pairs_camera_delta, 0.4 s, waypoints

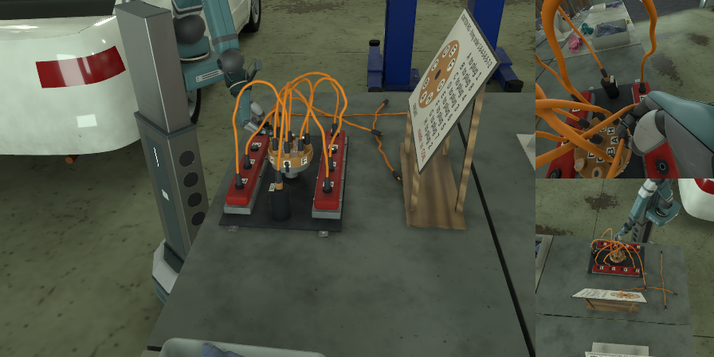R 7 -138 1405, 78 58 26, -45 79 -42, 0, tips -5 41 120, 18 50 124, 7 45 63. Base. Camera 1660, -7 -83 -55

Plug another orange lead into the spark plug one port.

position x=+1 y=+0 z=+0 rotation rx=+0.0 ry=-0.1 rz=+0.0 thumb thumb_x=+22 thumb_y=+22 thumb_z=-6 index index_x=+3 index_y=-19 index_z=-9 middle middle_x=+0 middle_y=+0 middle_z=+1 | base forward=+0 left=+0 turn_left=+0.0
